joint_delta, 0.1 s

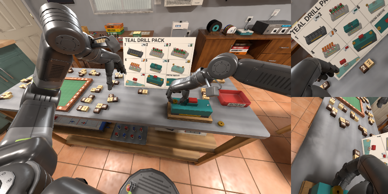R joints 110 32 -97 100 113 -53 -22, 462 -4 56, 1 -1 -100, 10 99 -1, 16, tips 16 31 124, 24 62 124, 6 63 125, -10 42 56, -22 41 51. L joints 80 53 -31 127 72 -115 54, 420 255 167, 0 0 -100, -100 0 0, 96, tips 15 12 123, 21 -106 124, 4 -106 125, -13 -107 122, -28 -104 102. Torso joints 208. Base. Head 18 40. Camera 136 27 412, 64 24 -73, 31 -95 -4

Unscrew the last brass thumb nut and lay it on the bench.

R435444574369621330169485t499516495i499496499m499492496r500500500l501499500 L498501500500499501500500t500500500m500500500
